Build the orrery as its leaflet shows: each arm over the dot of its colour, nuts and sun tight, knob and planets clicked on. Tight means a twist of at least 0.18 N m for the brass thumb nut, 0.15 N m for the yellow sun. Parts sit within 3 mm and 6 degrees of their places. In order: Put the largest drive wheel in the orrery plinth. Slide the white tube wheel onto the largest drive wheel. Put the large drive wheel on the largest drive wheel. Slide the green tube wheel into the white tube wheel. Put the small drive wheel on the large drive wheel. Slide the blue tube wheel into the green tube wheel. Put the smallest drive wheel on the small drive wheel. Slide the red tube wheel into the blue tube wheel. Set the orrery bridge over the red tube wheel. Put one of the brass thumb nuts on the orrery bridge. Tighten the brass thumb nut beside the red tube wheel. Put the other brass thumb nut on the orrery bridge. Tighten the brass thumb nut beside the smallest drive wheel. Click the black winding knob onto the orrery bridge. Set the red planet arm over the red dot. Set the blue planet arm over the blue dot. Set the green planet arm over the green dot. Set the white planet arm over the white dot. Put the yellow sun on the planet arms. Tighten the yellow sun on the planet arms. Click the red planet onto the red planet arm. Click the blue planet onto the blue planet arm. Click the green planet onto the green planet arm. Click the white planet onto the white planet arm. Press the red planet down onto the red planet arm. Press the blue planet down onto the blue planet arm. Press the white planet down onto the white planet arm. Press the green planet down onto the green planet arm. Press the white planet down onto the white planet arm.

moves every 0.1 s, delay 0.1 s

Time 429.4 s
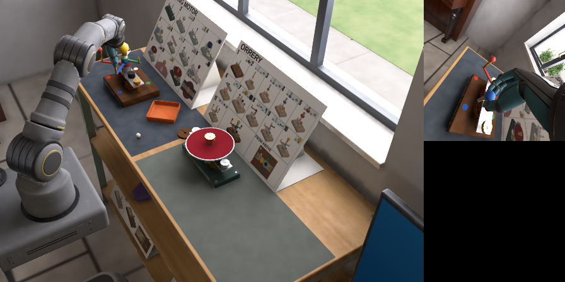C542 R418725601500600500479500598022t512521605i520556605m505556605e417659500

hold
R501498499
R502493499
R503487500
R503484500
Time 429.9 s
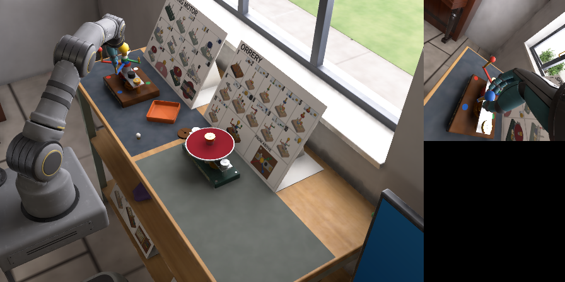C542 R418725601500600500479500598026t512520605i520558605m505559605e417658500

R502485500
R501490500
hold
hold
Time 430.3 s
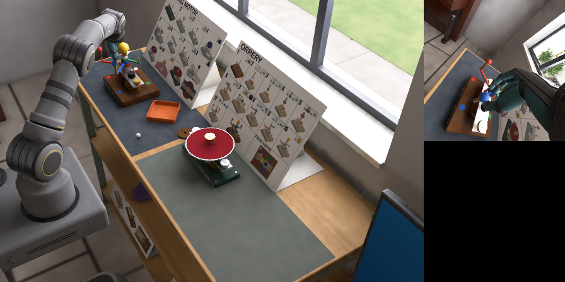C542 R418720601500600500479500598026t512520605i520558605m505559605e417658500

Rt501504500i500499501m500497500
R500499499t501506500i500496501m500495500
Rm500495500
Rt500505500i500493500m500495500
